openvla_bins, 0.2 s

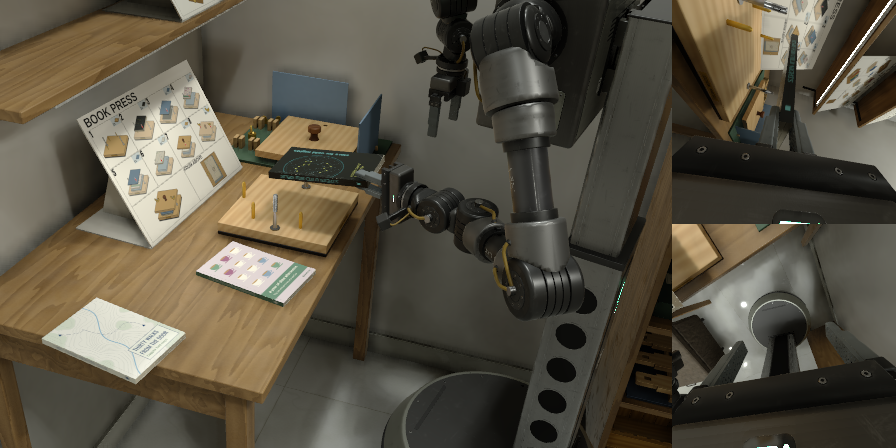R 246 -232 1664, -6 86 51, 51 -42 75, 110. L 55 -92 1513, -71 -32 63, -4 -88 -48, 15. Base. Camera 854, 6 -86 -51

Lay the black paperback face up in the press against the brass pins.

128 128 128 128 128 128 255 127 132 131 128 127 127 0 128 128 128
